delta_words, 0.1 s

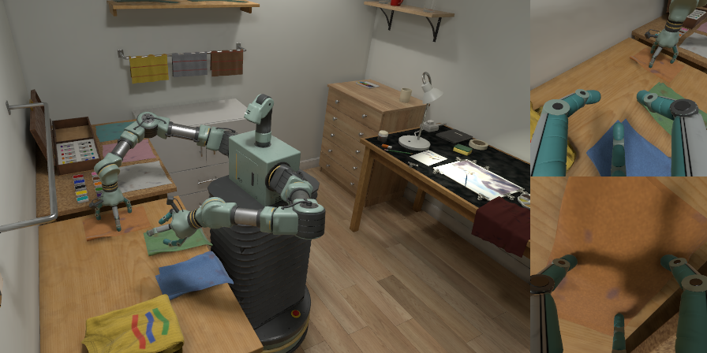R -588 1007 1325, -1 100 0, -46 0 89, 129, tips 0 -72 147, 63 37 147, -62 37 147. L -308 812 1005, -80 55 25, 1 -42 91, 59, tips 0 38 146, 33 -19 146, -32 -19 146. Base. Camera 1822, 2 50 86, 100 -4 0

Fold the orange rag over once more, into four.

R right 44 down 2 away 23 tipaway 0t500500499i500500500m499500500 L right 0t500500500i500500500m500500500 B500500500
